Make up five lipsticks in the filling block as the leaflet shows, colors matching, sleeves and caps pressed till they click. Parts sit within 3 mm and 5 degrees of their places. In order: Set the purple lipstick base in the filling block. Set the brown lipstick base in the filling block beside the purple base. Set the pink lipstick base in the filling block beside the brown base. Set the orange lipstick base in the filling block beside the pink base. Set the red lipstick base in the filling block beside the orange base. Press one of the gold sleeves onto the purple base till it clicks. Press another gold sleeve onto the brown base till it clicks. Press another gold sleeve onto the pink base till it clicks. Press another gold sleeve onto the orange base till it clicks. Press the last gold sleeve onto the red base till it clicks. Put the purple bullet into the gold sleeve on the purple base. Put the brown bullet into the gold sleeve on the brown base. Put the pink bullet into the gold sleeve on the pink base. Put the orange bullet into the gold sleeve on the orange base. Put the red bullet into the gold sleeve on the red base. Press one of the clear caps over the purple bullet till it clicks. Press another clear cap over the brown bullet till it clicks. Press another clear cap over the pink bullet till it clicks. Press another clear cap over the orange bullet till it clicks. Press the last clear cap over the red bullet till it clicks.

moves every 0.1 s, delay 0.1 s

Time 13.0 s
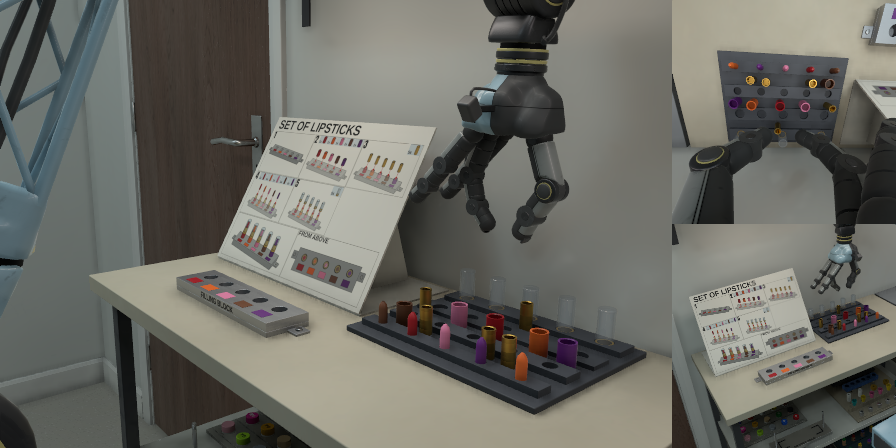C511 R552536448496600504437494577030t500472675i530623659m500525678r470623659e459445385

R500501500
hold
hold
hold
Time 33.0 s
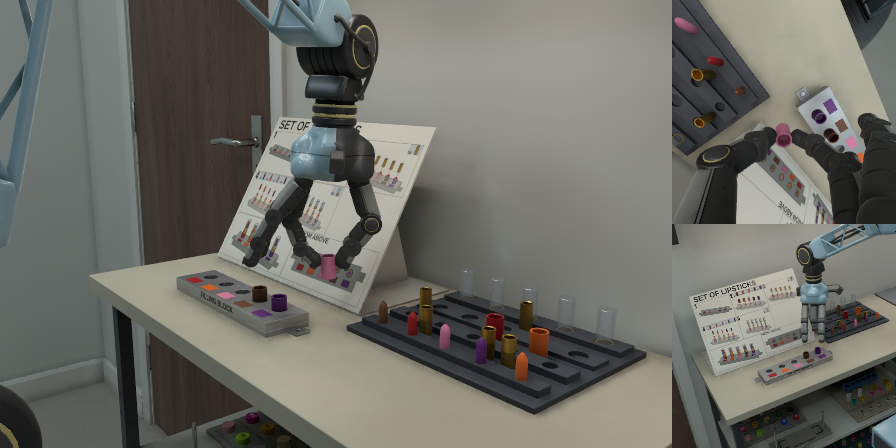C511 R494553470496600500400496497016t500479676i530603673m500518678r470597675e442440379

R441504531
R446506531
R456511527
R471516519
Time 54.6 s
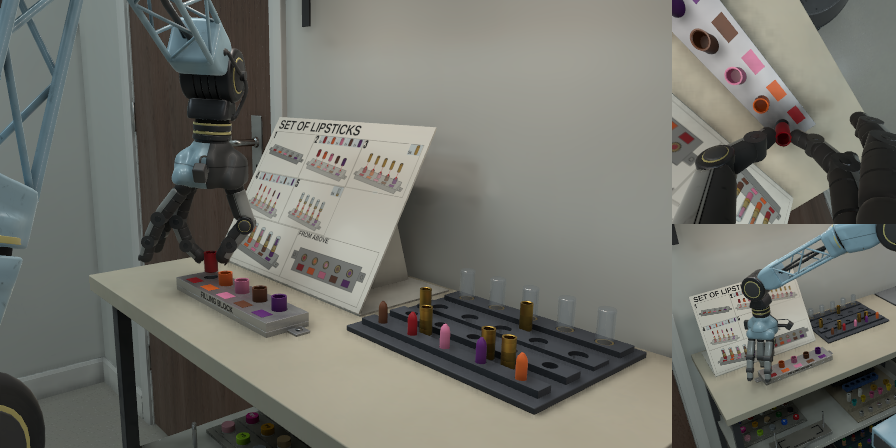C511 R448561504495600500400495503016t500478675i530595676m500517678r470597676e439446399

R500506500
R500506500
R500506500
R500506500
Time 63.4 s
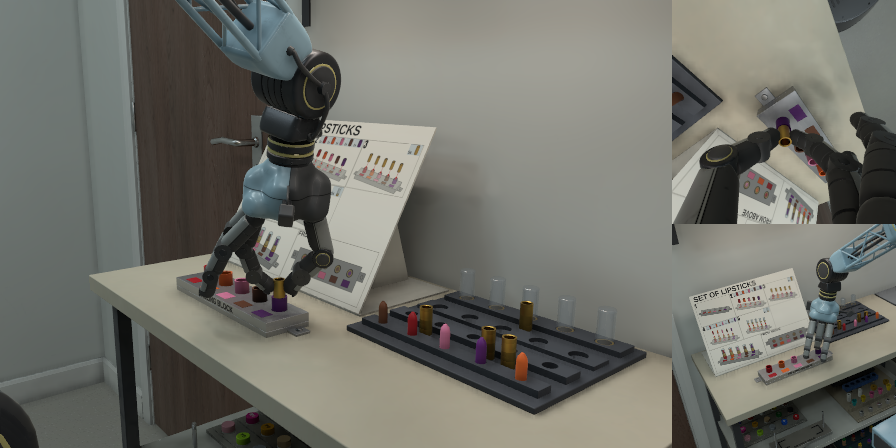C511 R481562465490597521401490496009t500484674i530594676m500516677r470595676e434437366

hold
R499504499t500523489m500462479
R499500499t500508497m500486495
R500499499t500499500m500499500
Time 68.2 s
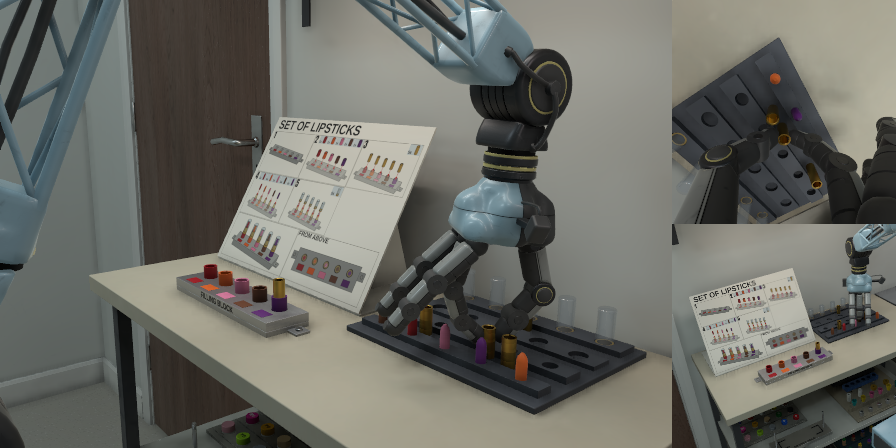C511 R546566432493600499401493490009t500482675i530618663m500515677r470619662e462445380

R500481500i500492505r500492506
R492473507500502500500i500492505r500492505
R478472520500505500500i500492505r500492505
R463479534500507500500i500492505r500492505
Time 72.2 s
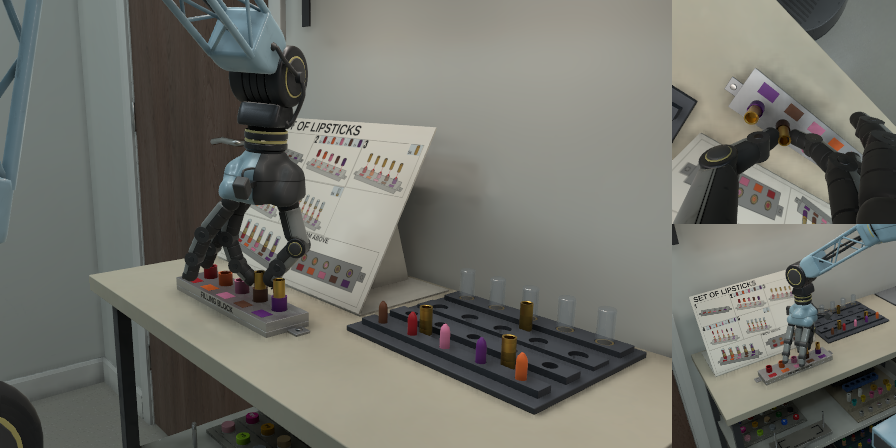C511 R472562475493600502403493524010t500483674i530595676m500515677r470599675e439440379

Rm500499500
Rt500500499m500500499
hold
Rt500496499m500503499
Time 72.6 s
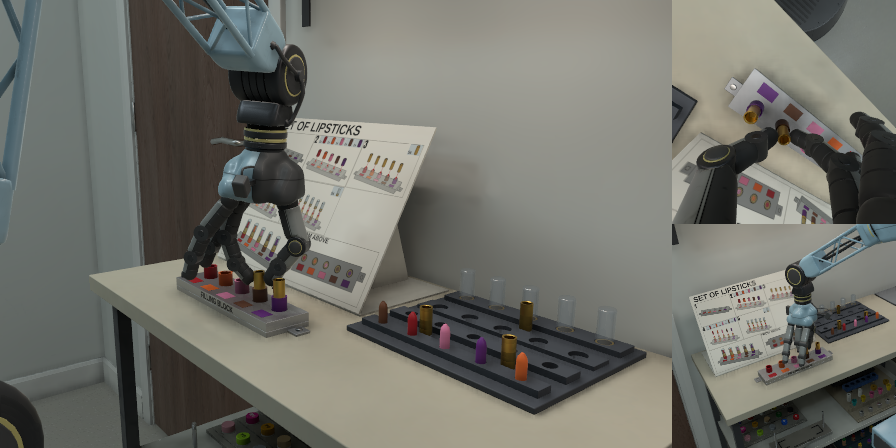C511 R472561475493600502403493524014t500480675i530595676m500517678r470599675e438440379

Rt500496500m500503500
Rm500503500
Rt500498501i500512494m500503501r500510494
R501493500i500517491r500514491
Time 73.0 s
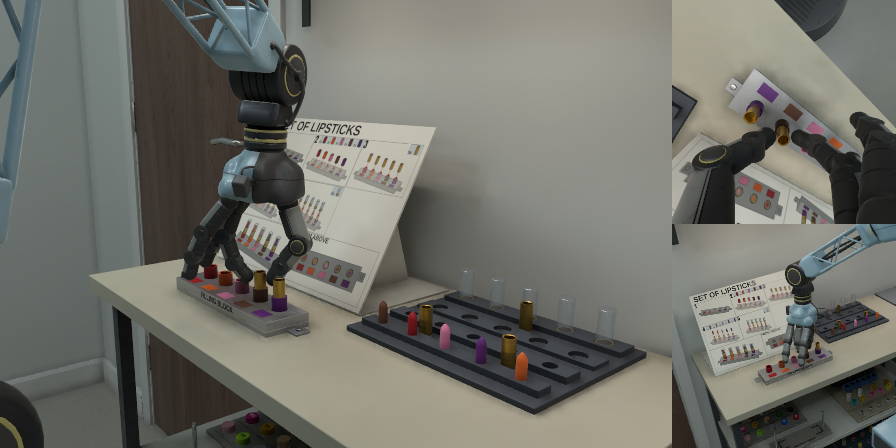C511 R472561475493600502403493524020t500477674i530595676m500520677r470600675e438440379

R501482500t500499501i500517490m500502500r500515490
R509474496t500499501i500516489r500514490
R523472489500501500500i500513490m500501500r500512491
R540477482i500510492r500508493
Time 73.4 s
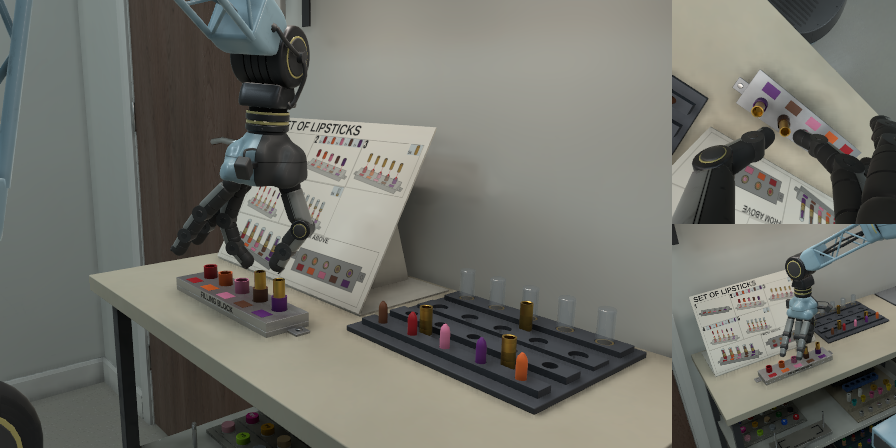C511 R474554474493600502403493524024t500475675i530616664m500522678r470618662e437439376

R551484477500502500500i500506495
R557492474499502500500r500503497
R560497473499502500500r500505496
R560501472499502500500
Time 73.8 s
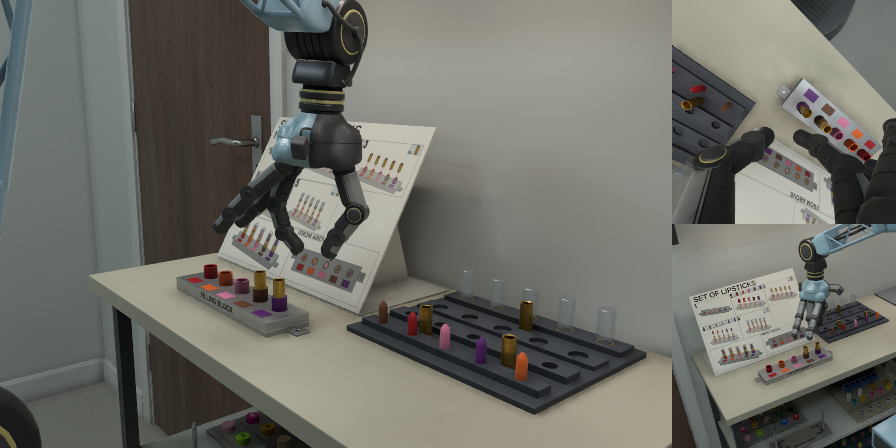C511 R495548466493600502404493527025t500475676i530624657m500523678r470621660e439439374

R559504473500502500500r500503497
R557508474500502500500
R553512476500502499500
R543517480e518506512
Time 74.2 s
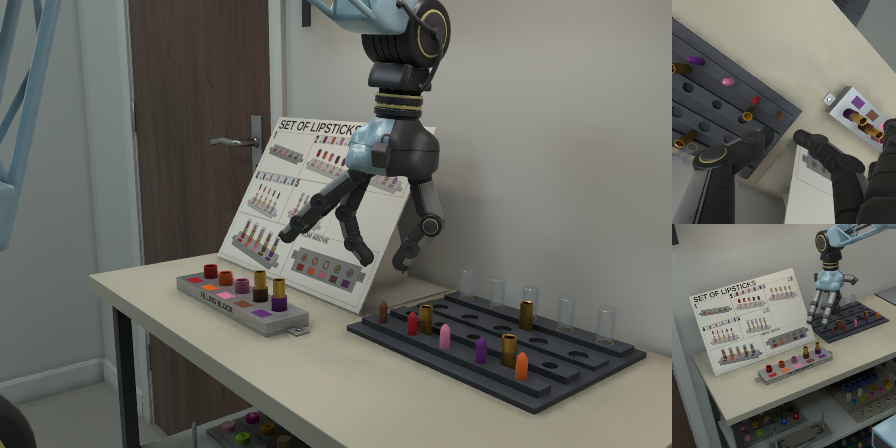C511 R516550457492600502405492529025t500475676i530624657m500523678r470625657e447441376

R530520486500501499500
R516519493500501499500
R507513497
R501506499
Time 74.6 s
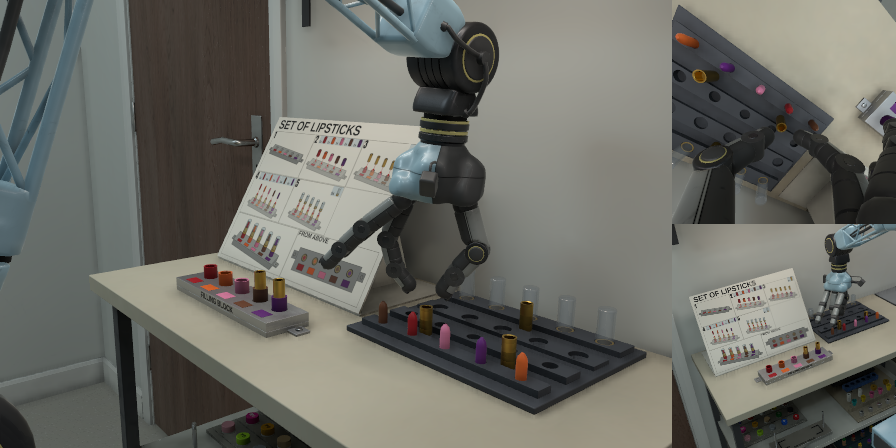C511 R530558451493600502405492531025t500475676i530624657m500523678r470625657e454443381

hold
hold
hold
hold
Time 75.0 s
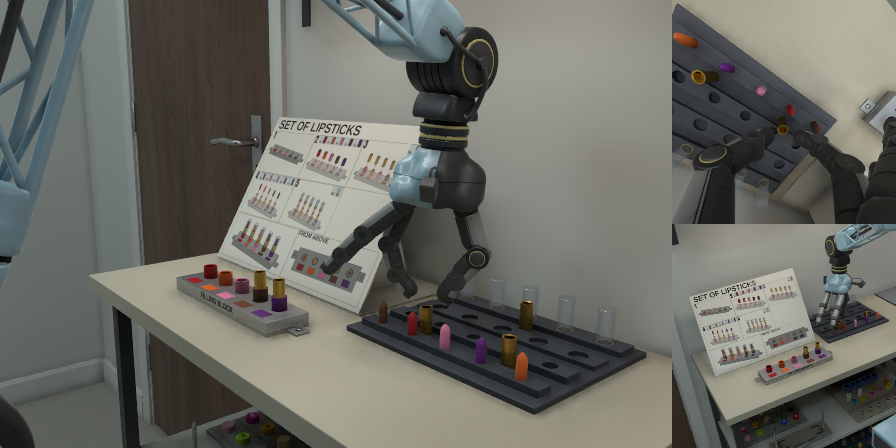C511 R530558451493600502405493531025t500475676i530624657m500523678r470625657e454443381

hold
R500506501
R499513501
R499516501
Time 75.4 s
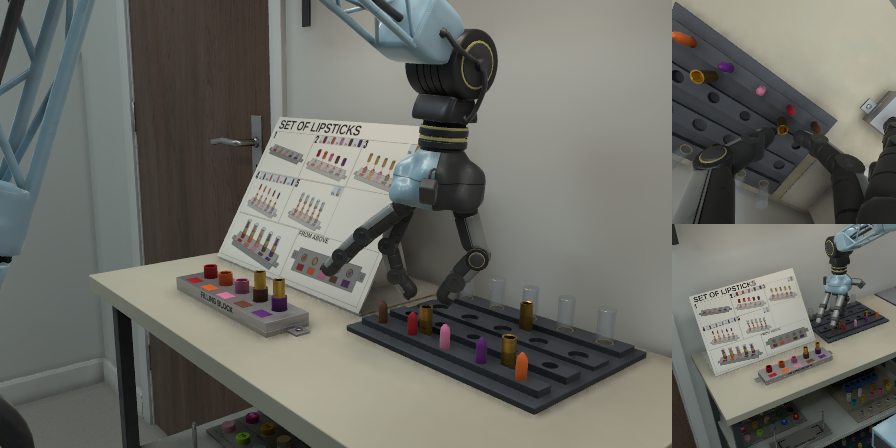C511 R530560451493600502405493531025t500475676i530624657m500523678r470625657e454443381

R500514500t500501500m500499500
R500509499t500505500m500495500
R500506500
R500502500t500505500m500495500
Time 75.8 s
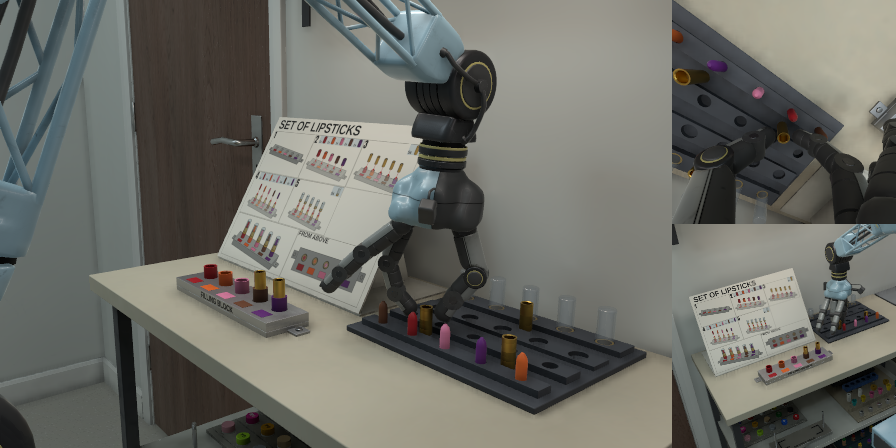C511 R529565451493600502405493531020t500477676i530624657m500520678r470625657e456444383

Rt500505500m500495500
Rt500505500m500495500
Rt500505498i500500501m500491497r500499501
Rt500518492i500495504m500472486r500494505
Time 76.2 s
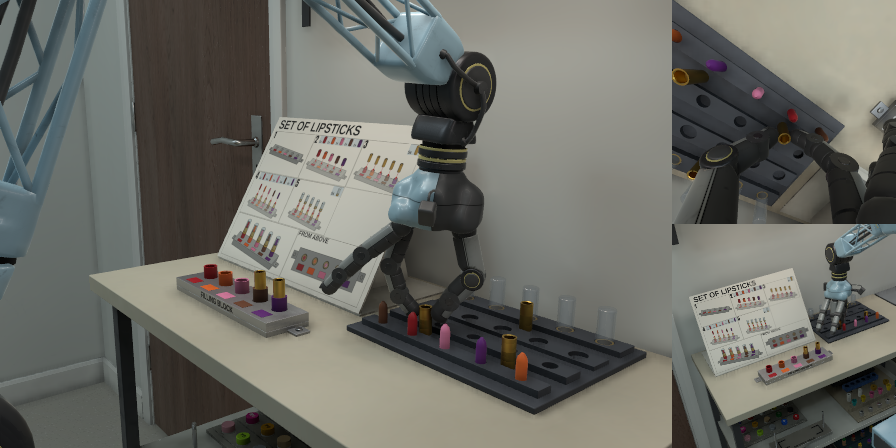C511 R529565451493600502405493531013t500481676i530624657m500517679r470625657e456444383

Rt500529484i500493506m500456472r500493506
Rt500532482i500490508m500453468r500492506
R500494500t500532482i500494505m500452468r500492506
R500482500i500496503r500492506
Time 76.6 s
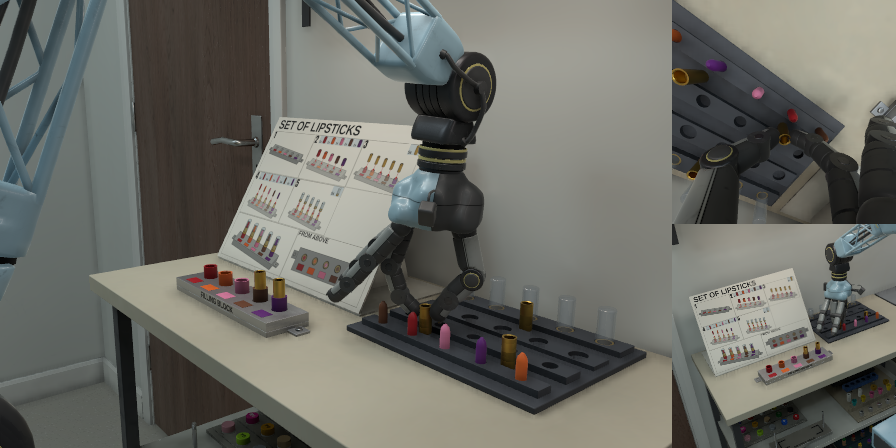C511 R529565451493600502405493531009t500483675i530612667m500515677r470617663e456444383

R493473506i500498501r500492505
R481471517i500498501r500492505
R468478529i500498501r500492505
R460485534i500495503r500492505
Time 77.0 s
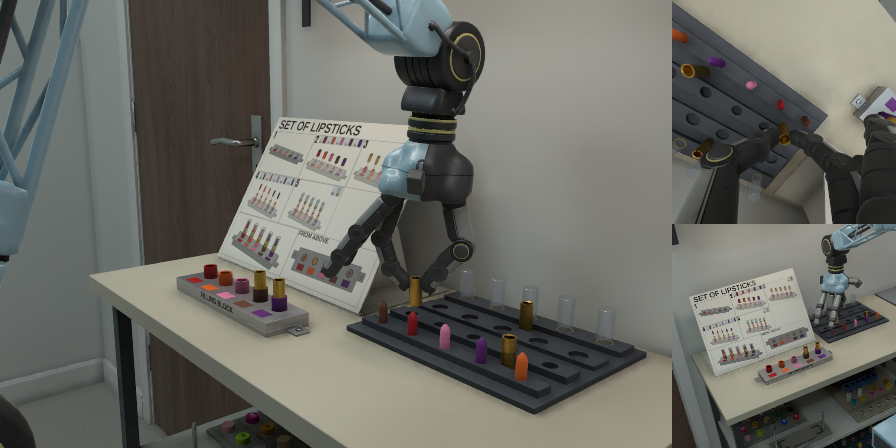C511 R525555455493600503405493531009t500483675i530609670m500515677r470607670e452442381

R454491535i500494503r500492505
R450493535i500495503r500493504
R447495534t500531483i500496502
R445497532i500495502r500498501
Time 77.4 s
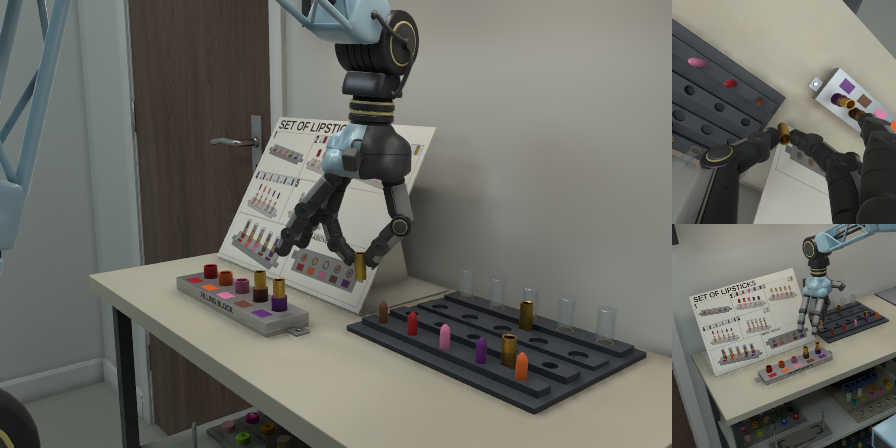C511 R506552469494600502405493531009t500483675i530603673m500515677r470598675e447441381

R444498528
R444499525i500496502r500499500
R446501522i500496502
R448502519
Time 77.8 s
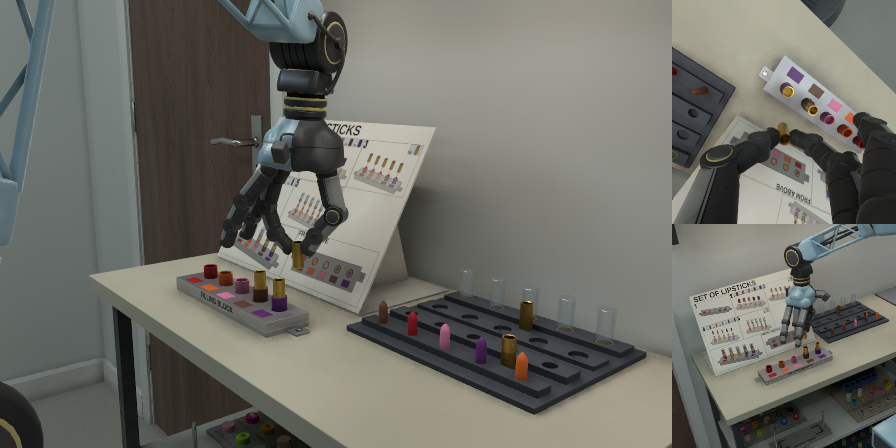C511 R483551479494600502405493531009t500483675i530597675m500515677r470596676e441441381

R454503515r500498500
R463504510
R476506506
R489506503
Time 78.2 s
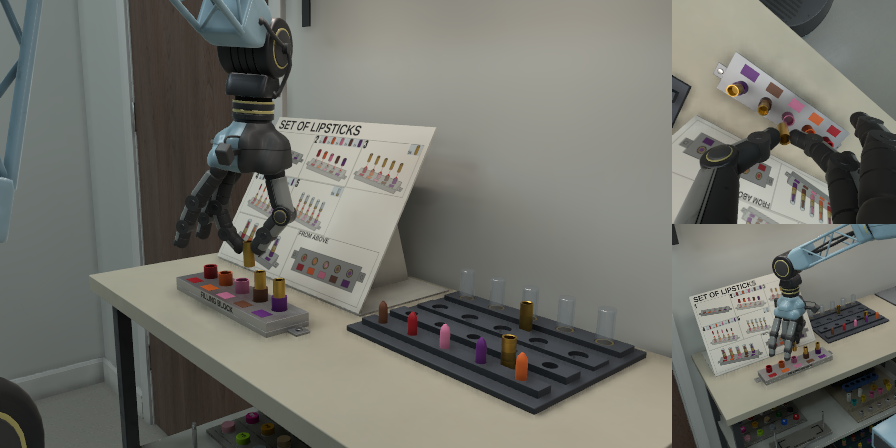C511 R466553484494600502405493531009t500483675i530595676m500515677r470594676e437440381

R498504501
hold
hold
hold
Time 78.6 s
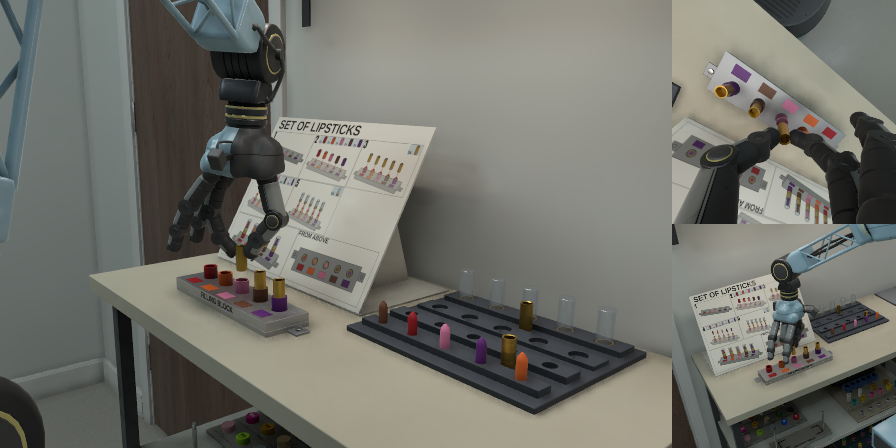C511 R464554485493600502405493531009t500483675i530595676m500515677r470594676e437440382

hold
hold
R500504499
R500509499
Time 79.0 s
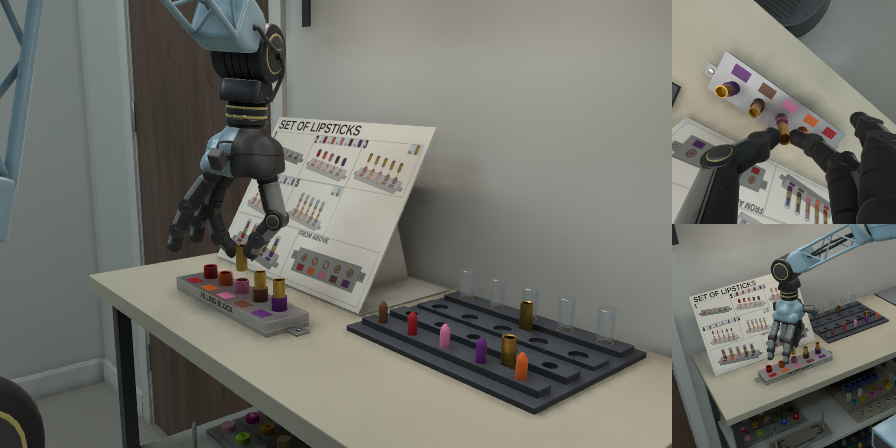C511 R464554485493600502405493531009t500483675i530595676m500515677r470594676e437440382

R500511499
R500510500
R500509500
R500509500
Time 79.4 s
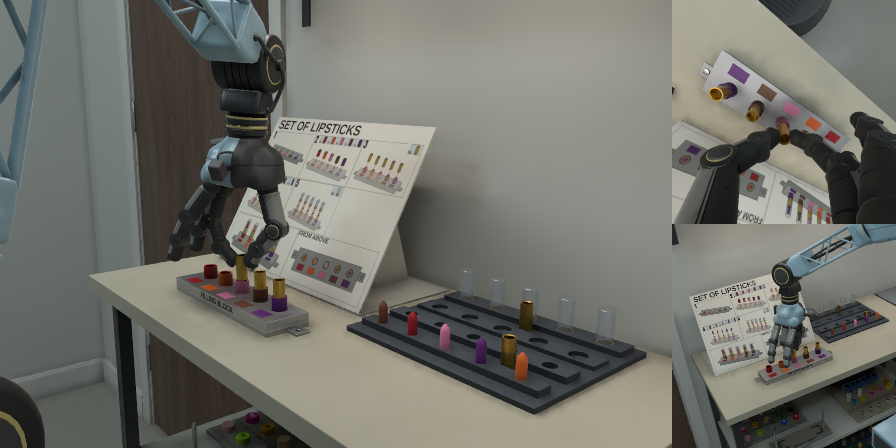C511 R464558485493600502405493531009t500483675i530595676m500515677r470594676e438441383

R500509499
R500509499
R500509500
R500510500
